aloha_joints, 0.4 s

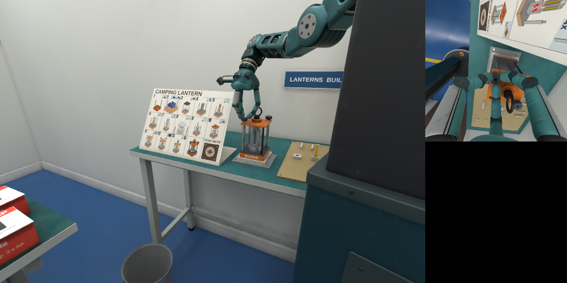R joints -67 47 45 38 -105 74, 221 497 186, 1 0 -100, 100 -2 1, 18, tips 0 -17 153, 15 9 153, -16 9 153. Torso joints 824. Base. Camera -408 41 370, 66 66 -35, 70 -72 -2
[-1.167, 0.823, 0.780, 0.663, -1.832, 1.292, 0.12, 0.000, -0.017, 0.153, 0.015, 0.009, 0.153, -0.016, 0.009, 0.153, 0.824, 0.000, 0.000, 0.000]

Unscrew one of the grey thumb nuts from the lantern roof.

[-1.166, 0.608, 1.197, 0.645, -1.533, 1.987, 0.11, 0.000, -0.017, 0.153, 0.015, 0.009, 0.153, -0.014, 0.008, 0.153, 0.824, 0.000, 0.000, 0.000]
